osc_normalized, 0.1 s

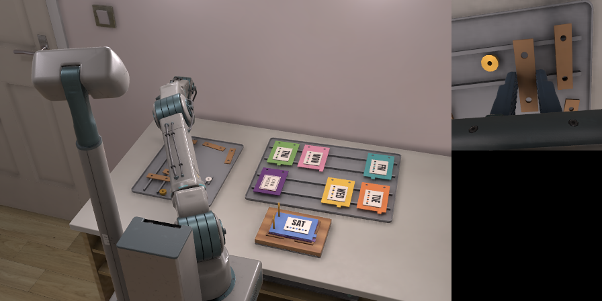R 686 316 60, 1 14 -99, 100 -8 0, 22. Base. Camera -898 -452 1285, 75 28 -59, 31 -95 -6

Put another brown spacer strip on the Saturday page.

[-0.099, -0.116, 0.063, 0.002, -0.004, -0.119, 0.66, 0.000, 0.000, 0.000]
